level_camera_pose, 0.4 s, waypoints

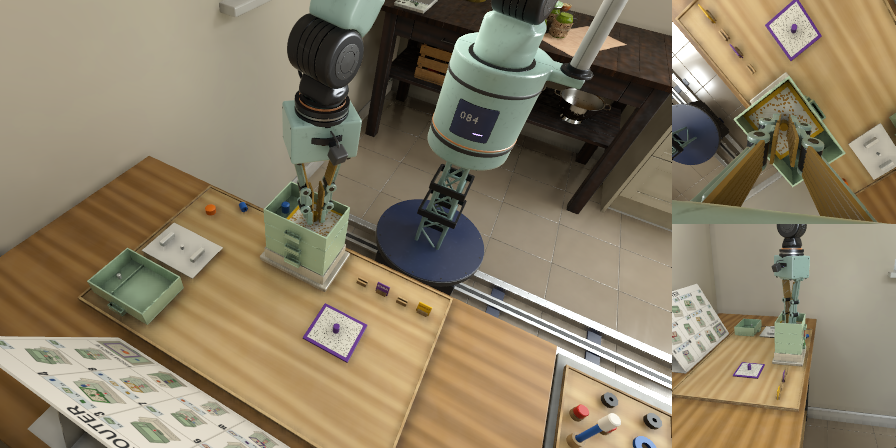R 10 604 590, 0 100 0, -96 0 -28, 13. Base. Camera 784, 6 73 68, 100 -9 0
R502651398500600500404500472013 B500500500

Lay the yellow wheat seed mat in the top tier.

R502653398500600500404500472008
